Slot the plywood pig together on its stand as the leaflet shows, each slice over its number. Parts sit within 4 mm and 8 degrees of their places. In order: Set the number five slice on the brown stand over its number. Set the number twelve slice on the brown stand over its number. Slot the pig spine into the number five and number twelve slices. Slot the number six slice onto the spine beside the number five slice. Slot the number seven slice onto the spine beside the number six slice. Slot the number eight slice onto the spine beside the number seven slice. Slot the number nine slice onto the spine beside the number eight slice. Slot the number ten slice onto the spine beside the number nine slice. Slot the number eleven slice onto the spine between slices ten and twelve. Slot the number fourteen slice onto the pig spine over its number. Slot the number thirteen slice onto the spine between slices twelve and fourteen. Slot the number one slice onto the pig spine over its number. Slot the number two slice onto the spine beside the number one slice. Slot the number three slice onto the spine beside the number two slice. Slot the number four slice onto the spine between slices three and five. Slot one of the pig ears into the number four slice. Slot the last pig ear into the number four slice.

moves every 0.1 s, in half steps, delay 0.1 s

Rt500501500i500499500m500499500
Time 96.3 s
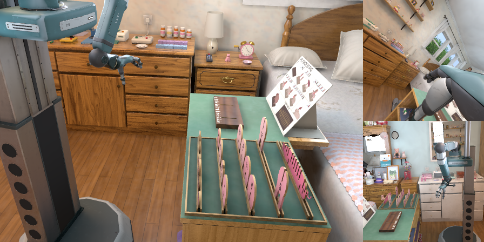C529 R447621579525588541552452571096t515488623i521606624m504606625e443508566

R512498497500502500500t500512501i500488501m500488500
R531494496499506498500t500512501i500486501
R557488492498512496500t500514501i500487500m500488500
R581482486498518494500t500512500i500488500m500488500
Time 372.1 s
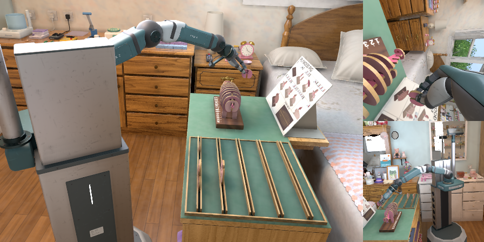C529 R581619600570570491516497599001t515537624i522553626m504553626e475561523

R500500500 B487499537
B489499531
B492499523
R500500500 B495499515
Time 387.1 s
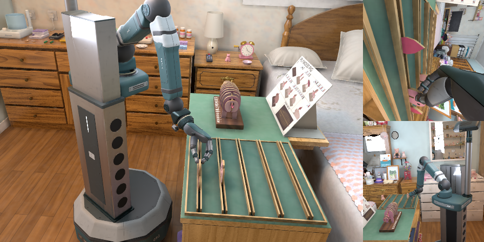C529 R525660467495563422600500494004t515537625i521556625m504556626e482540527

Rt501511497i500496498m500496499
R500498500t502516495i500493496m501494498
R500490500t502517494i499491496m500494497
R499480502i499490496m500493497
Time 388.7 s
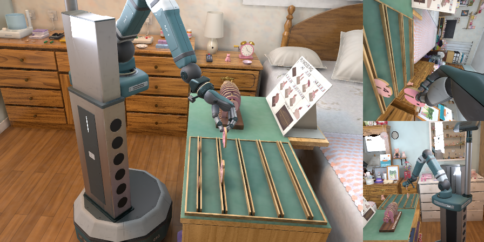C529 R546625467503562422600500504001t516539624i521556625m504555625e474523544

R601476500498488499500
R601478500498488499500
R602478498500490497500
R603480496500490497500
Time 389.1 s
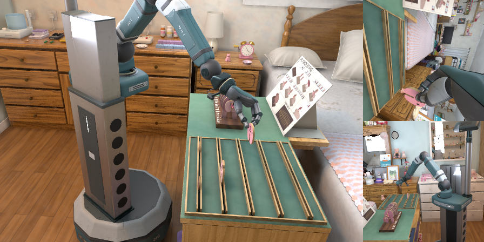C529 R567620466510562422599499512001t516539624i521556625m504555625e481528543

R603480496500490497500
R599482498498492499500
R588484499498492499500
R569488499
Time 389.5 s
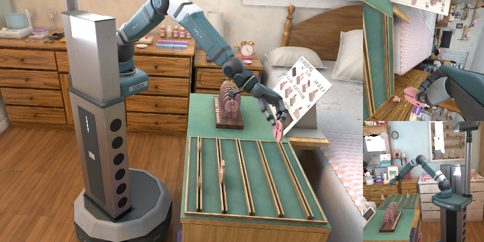C529 R588616465515562423598498518001t516539624i521556625m504555625e490536541

R538494501
hold
R503498503498500499500
hold
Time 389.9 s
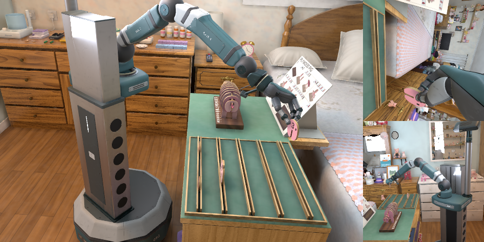C529 R598615464518562423598498521001t516539624i521556625m504555625e495541540

hold
B498500504
B494500511
R497500500 B489500520
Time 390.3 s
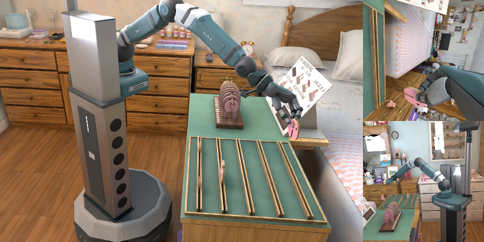C529 R598614465518561423598498521001t516539624i521556625m504555625e495541540

B485500527
R499500501500500500500 B481499535
R501500501 B476499542
B472499548
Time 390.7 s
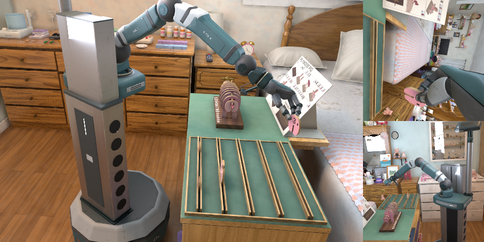C529 R602614474524561425596498529001t516539624i521556625m504555625e493541541

R500498500 B469499554
B466498562
B463498569
B460497573
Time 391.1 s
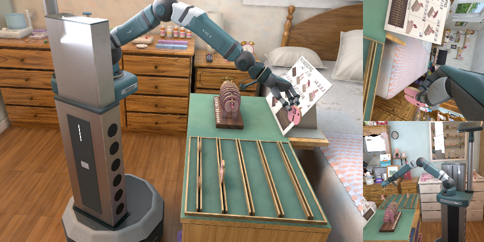C529 R607614493536561430590498544001t516539624i521556625m504555625e489541542

R499500498 B458497577
B456497580
R501500502500500500500 B455497582
B454496585
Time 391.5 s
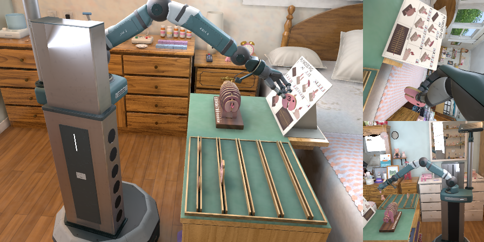C529 R609614520551561439578498563001t516539624i521556625m504555625e483541541

B453496587
B452496586
R500500498 B453496584
B454496584
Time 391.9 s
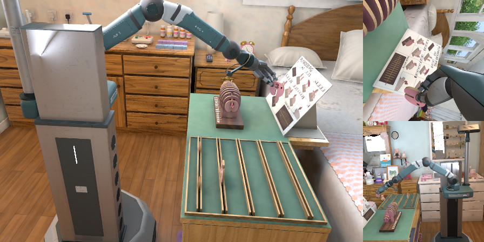C529 R604614551564561454560498580001t516539624i521556625m504555625e476541540

B456496582
B457496578
B459497574
B461497569
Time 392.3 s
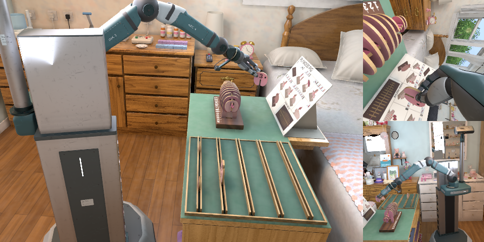C529 R591614578573561471539498592001t516539624i521556625m504555625e470541537

R500500500 B464497565
B467497561
R501500498 B471498553
B475498545
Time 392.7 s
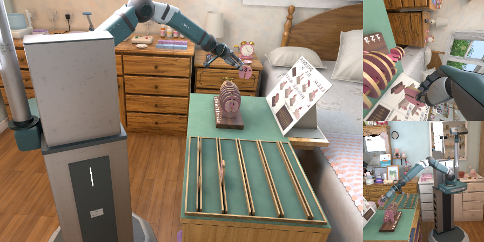C529 R577614597578561486520498598001t516539624i521556625m504555625e466541533

B478498537
B482499531
R500500500 B487499522
R502500501 B492499516
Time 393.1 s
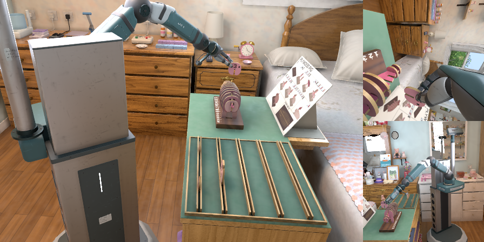C529 R567614607579561495508498600001t516539624i521556625m504555625e465541530

R503500499 B496499509
R501500498
hold
hold
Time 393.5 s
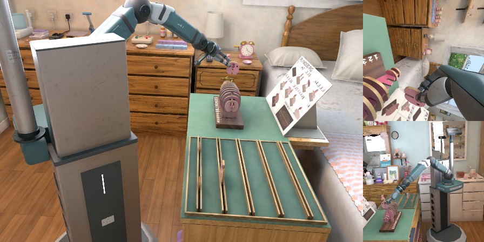C529 R565614608579561497506498600001t516539624i521556625m504555625e465541529

hold
hold
hold
hold
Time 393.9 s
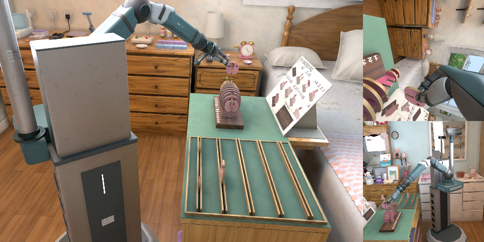C529 R565614609579561497505498600001t516539624i521556625m504555625e464541529

hold
R496510509496496500500 B500500500
R491522518491494500500
R492538521491492500500
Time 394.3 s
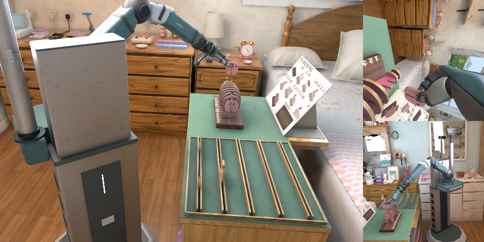C529 R564616610579561497504500600001t516539624i521556625m504555625e464541530

R494548517494494499500
R495546511496496498500
R497534505
R497518501
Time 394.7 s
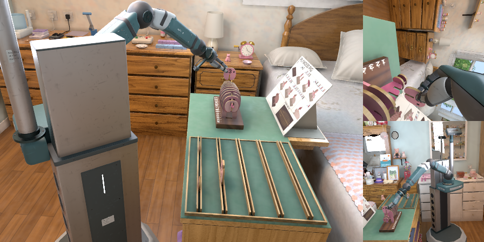C529 R563625613579561497500504600001t516539624i521556625m504555625e466546533

hold
hold
hold
R500502500
R501506498
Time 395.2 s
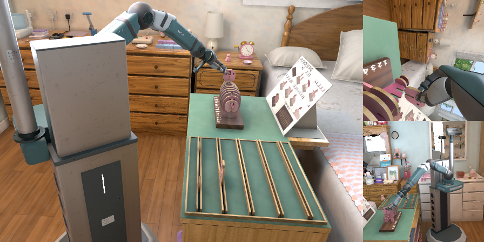C529 R563626613579561498500504600001t516539624i521556625m504555625e467547533

R501516498
R500526500t501515494m500493496
R500532500
R500532500
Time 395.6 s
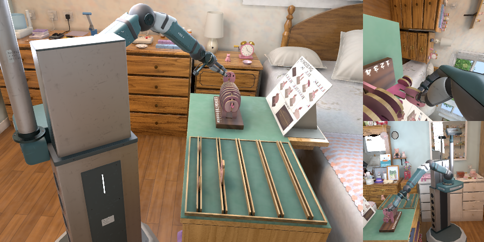C529 R563630613579561497500504600001t516539624i521556625m504555625e467549534

R500520500
hold
hold
hold
R500500500
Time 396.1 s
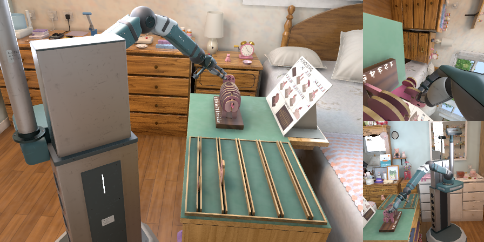C529 R563634613579561497500504600001t516539624i521556625m503554625e468551535

hold
R500502500
R499506502
R499518502
R499530502
R498538499
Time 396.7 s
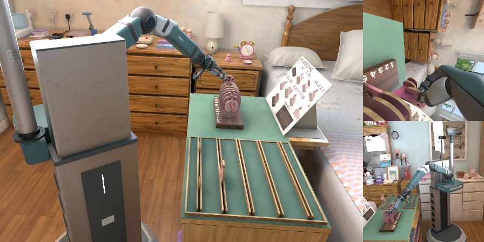C529 R563635613580561498500504600001t515539624i521555625m503554625e469552535

R500542500
R501530498
Rt502515495m501495498
hold
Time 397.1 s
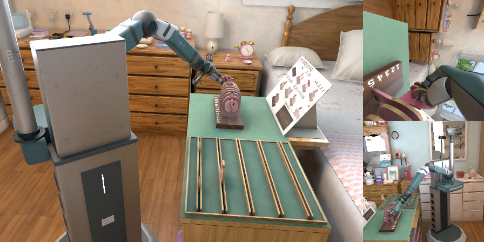C529 R562641613580561498500504600001t516539624i521555625m503554624e470555536

hold
hold
R502484501
R502466501
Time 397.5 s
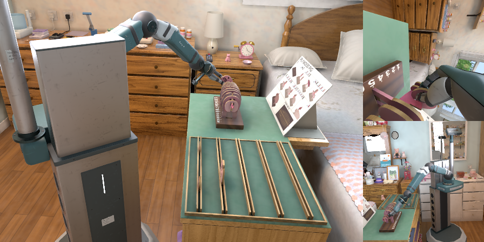C529 R562641613580561498500504600001t516539624i521555625m504554625e470555536

R500456500
R498460499
R500474500
hold
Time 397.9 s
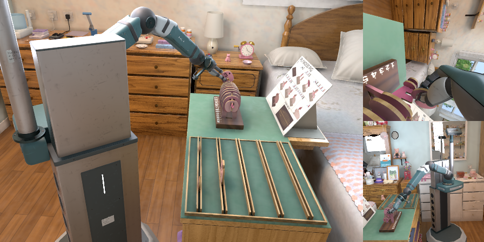C529 R563634613579561498500504600001t516539624i521555625m504555625e468551535

hold
hold
R500482500
R500464500
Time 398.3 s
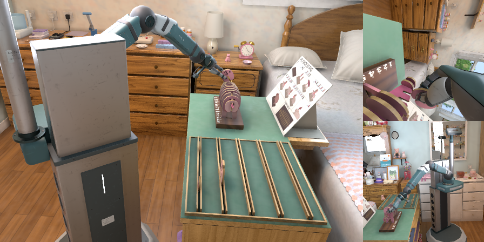C529 R563633613579561498500504600001t516539624i521555625m504555625e468551535

R500450500
R500448500
R500452500
R500462500
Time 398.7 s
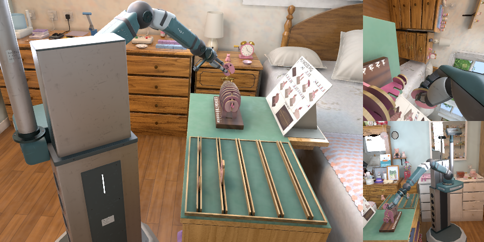C529 R563623613579561498500504600001t516539624i521555625m504555625e466546533

R500478500
hold
hold
hold
hold
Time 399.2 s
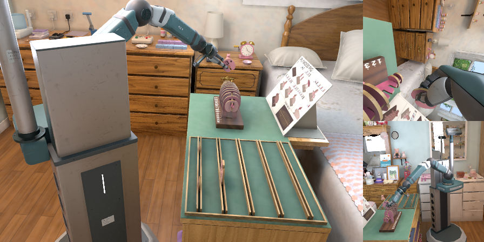C529 R563619613579561498500504600001t516539624i521555625m504555625e465544532

R477500498500500504500
R453500497502500510500
R425496495503500512500
R408496494506500516500
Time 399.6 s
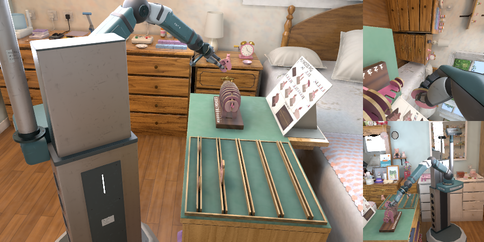C529 R556619613577564498500503600001t516539624i521555625m504555625e463541531

R399496494504502520500
R397498493503502521500
R395498492503502521500
R395498492503504521500
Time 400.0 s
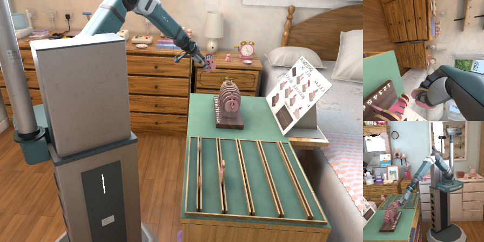C529 R535619611568574500501500600001t516539624i521555625m504555625e453531528

R395496492502504523500
R396496490502504523500
R396498490501504525500
R396498490501506525500
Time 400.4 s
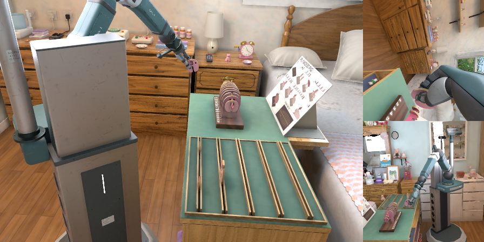C529 R513619609555583500503498600001t516539624i521555625m504555625e444523524

R397498488500506524500
R400498487500506524500
R410498488499506521500
R427498490498504519500
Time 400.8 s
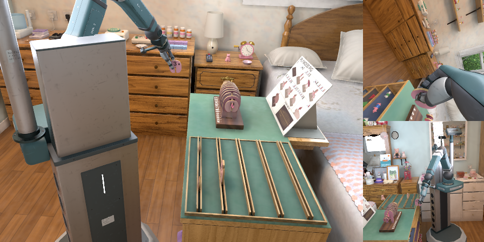C529 R492619606541591499508498600001t516539624i521555625m504555625e435517519

R458500495
hold
R495500502499500502500
R497500501
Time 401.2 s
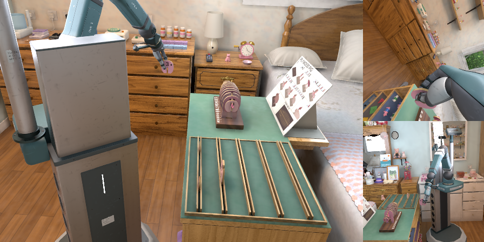C529 R484619605535594497509499600001t516539624i521555625m504555625e432515516

B500500499
B504500492
B511500480
R501500503 B519499465
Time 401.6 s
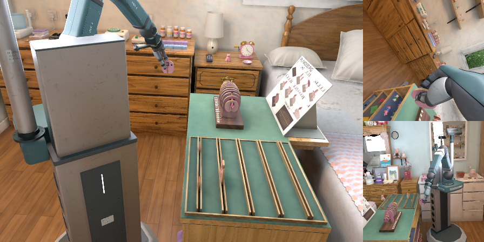C529 R486618605535594497511500599001t516539624i521555625m504555625e432515517

R501500503 B525499451
B531498441
R501500498 B535498433
B538498428
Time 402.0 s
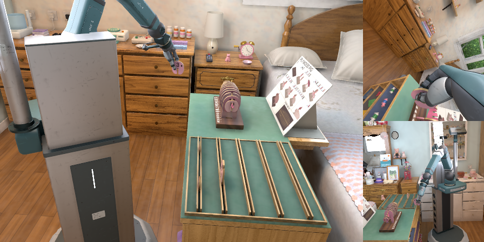C529 R500618603534594491526500597001t516539624i521555625m504555625e433515523

B539497426
R502500498 B538497425
B535498431
B531498440
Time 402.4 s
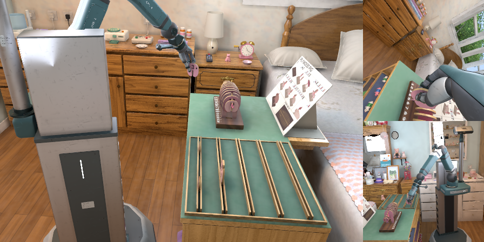C529 R519619597531594484546500589001t516539624i521555625m504555625e436515534

B526499450
R500500500 B520499462
B512500477
B503500490
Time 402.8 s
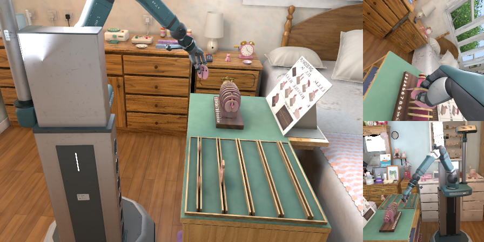C529 R530619592529594480557500582001t516539624i521555625m504555625e440515541

R498498500 B491500500
B477500505
B462500507
B451500509
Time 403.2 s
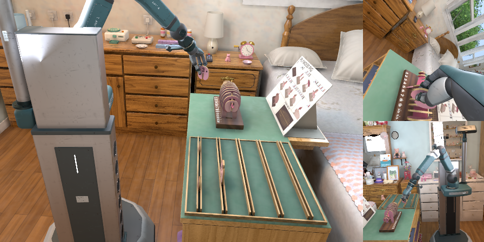C529 R530619588529594480557500582001t516539624i521555625m504555625e440515538

B443499512
B438499514
B437499514
B440499513
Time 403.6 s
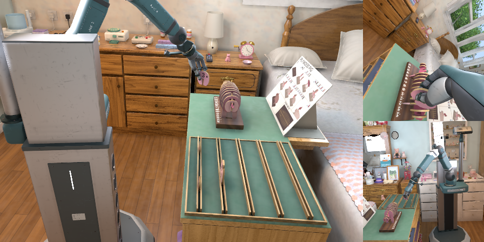C529 R528619568530594481554500584001t516539624i521555625m504555625e441515517

R500500500t501515495i499489496 B448499513
B458500509
B470500506
B485500504
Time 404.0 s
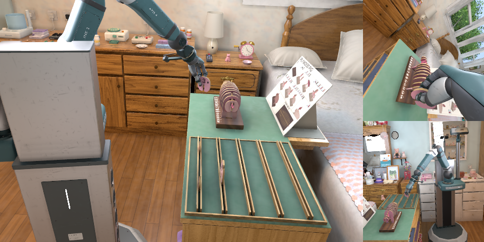C529 R528618551530594483551500586001t516539625i521555625m504555625e442515495

hold
hold
R500500502 B500500500
R502498500500498500500
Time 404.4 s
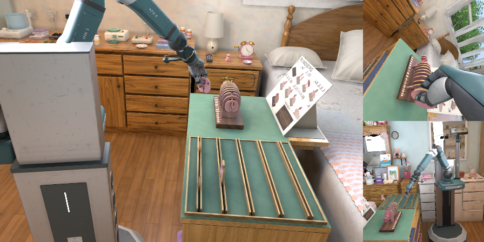C529 R528619550530594483551500586001t516539625i521555625m504555625e443515492

hold
hold
hold
hold
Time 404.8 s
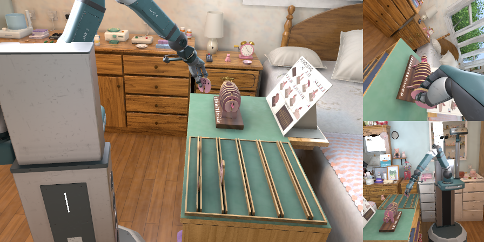C529 R528619550530594482550500587001t516539625i521555625m504555625e443515492

R500524500
R500550498502502498500
R500570498
R500576498
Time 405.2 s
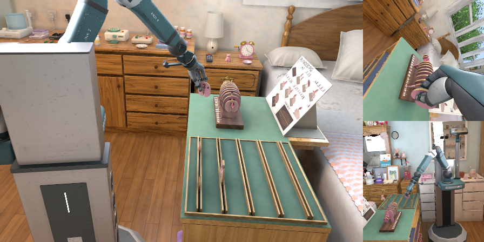C529 R528625550531594483551499586001t516539625i521555625m504555625e445517493

R500580498
R500582500
R500582500
R498582500
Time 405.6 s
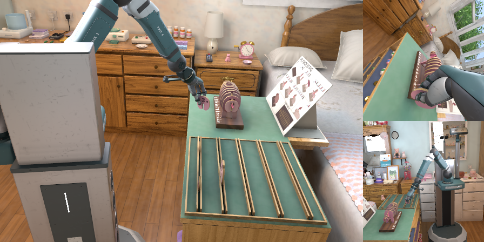C529 R528642550531594483551499586001t516539625i521555625m504555625e453523499

R498580500
R500578500
R500566500
R500550500
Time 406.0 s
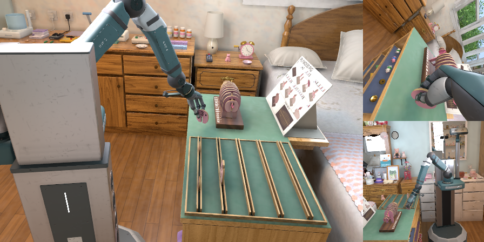C529 R528659550531594483551499586001t516539625i521555625m504555625e462532505

R498528502
hold
hold
hold
